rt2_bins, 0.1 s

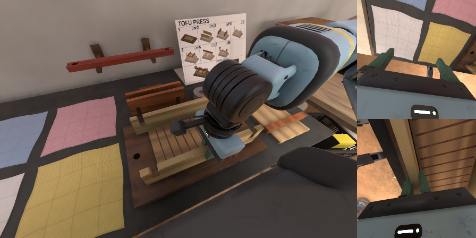R 338 -160 87, 1 0 -100, 100 0 1, 16. L 433 394 243, 0 0 -100, 0 -100 0, 110. Base. Head -22 50. Camera 228 -29 409, 60 -24 -77, -37 -93 0

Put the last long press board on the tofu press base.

0 128 128 126 128 128 128 255 128 128 128 128 128 128 0 128 128 128 128 128
